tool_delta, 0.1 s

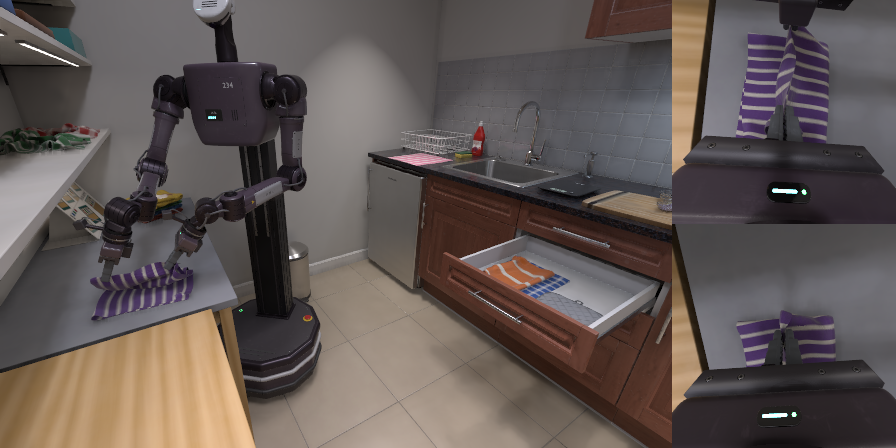R -674 491 801, -40 91 -13, -39 -4 92, 4. L -523 491 864, -61 76 -22, -39 -4 92, 2. Base. Camera 1356, -1 39 92, 100 2 0

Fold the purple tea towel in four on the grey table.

R496479513498500498497 L491478511499500498499 B500500500
